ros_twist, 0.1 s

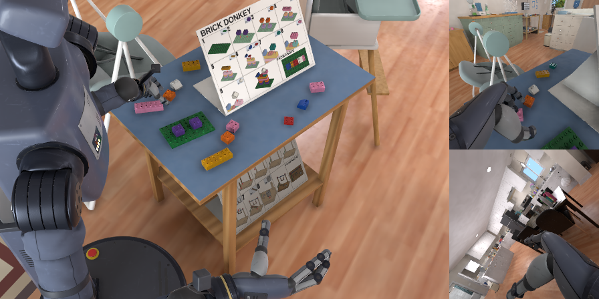R 495 -319 1154, 60 80 7, 80 -60 -5, 96, tips 15 -12 123, 21 106 124, 4 106 125, -13 107 122, -28 104 102. L 248 451 805, 54 12 -83, 23 -97 1, 36, tips 15 -12 124, 15 -82 125, 7 -43 75, -10 -40 66, -22 -39 59. Base. Camera 330 -738 1936, 6 63 -77, 99 -11 -1

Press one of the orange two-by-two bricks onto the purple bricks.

right_twist: {linear: {x: 0.000, y: 0.000, z: 0.000}, angular: {x: 0.00, y: 0.00, z: 0.00}}
right_gripper: {position: 0.096}
right_thumb: {thumb_x: 0.000, thumb_y: 0.000, thumb_z: 0.000}
right_index: {index_x: 0.000, index_y: 0.000, index_z: 0.000}
right_middle: {middle_x: 0.000, middle_y: 0.000, middle_z: 0.000}
right_ring: {ring_x: 0.000, ring_y: 0.000, ring_z: 0.000}
right_little: {little_x: 0.000, little_y: 0.000, little_z: 0.000}
left_twist: {linear: {x: -0.002, y: 0.053, z: -0.020}, angular: {x: -0.05, y: 0.17, z: 0.67}}
left_gripper: {position: 0.036}
left_thumb: {thumb_x: 0.000, thumb_y: 0.000, thumb_z: 0.000}
left_index: {index_x: 0.000, index_y: 0.000, index_z: 0.000}
left_middle: {middle_x: 0.000, middle_y: 0.000, middle_z: 0.000}
left_ring: {ring_x: 0.000, ring_y: 0.000, ring_z: 0.000}
left_little: {little_x: 0.000, little_y: 0.000, little_z: 0.000}
cmd_vel: {linear: {x: 0.000, y: 0.000}, angular: {z: 0.00}}
